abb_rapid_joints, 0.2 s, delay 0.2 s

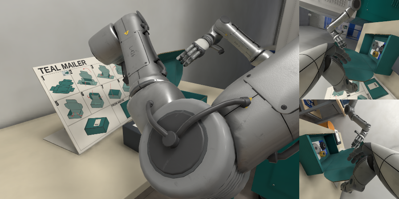R joints 25 27 12 99 85 -91 -91, 655 -272 204, 56 38 -74, -27 92 28, 71, tips 12 7 134, 25 94 135, 6 95 135, -11 95 131. L joints 34 31 -22 103 84 -63 -80, 670 72 203, 52 -43 -74, 35 90 -28, 71, tips 12 -7 134, 25 -94 135, 7 -94 135, -12 -95 131. Torso joints 802. Base. Camera 252 580 372, 56 -75 -36, -81 -59 -1
T_ROB_R: MoveAbsJ [25.1,27.3,11.9,99.4,85.3,-91.5,-91.4], vmax, fine, tool0;
T_ROB_R: g_MoveTo 71.0;
T_ROB_R: Set_thumb [11.5,7.3,133.7];
T_ROB_R: Set_index [24.9,94.4,135.3];
T_ROB_R: Set_middle [6.4,94.5,135.3];
T_ROB_R: Set_ring [-11.5,94.8,131.4];
T_ROB_L: MoveAbsJ [33.9,31.2,-21.8,102.6,84.0,-63.3,-79.6], vmax, fine, tool0;
T_ROB_L: g_MoveTo 70.7;
T_ROB_L: Set_thumb [11.5,-7.4,133.8];
T_ROB_L: Set_index [24.8,-94.1,135.3];
T_ROB_L: Set_middle [6.7,-94.4,135.4];
T_ROB_L: Set_ring [-11.9,-94.5,131.1];
Set_torso [802.2];
Set_base [0.0,0.0,0.0];

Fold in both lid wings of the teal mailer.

T_ROB_R: MoveAbsJ [32.0,29.8,4.3,93.3,84.5,-97.6,-97.9], vmax, fine, tool0;
T_ROB_R: g_MoveTo 71.3;
T_ROB_R: Set_thumb [11.0,7.1,133.4];
T_ROB_R: Set_index [24.8,94.0,135.3];
T_ROB_R: Set_middle [6.4,94.9,135.4];
T_ROB_R: Set_ring [-11.4,95.5,131.4];
T_ROB_L: MoveAbsJ [43.4,30.6,-27.1,93.7,88.2,-72.6,-88.7], vmax, fine, tool0;
T_ROB_L: g_MoveTo 70.9;
T_ROB_L: Set_thumb [11.2,-6.8,133.4];
T_ROB_L: Set_index [24.7,-94.0,135.3];
T_ROB_L: Set_middle [6.6,-93.9,135.4];
T_ROB_L: Set_ring [-11.8,-94.3,131.1];
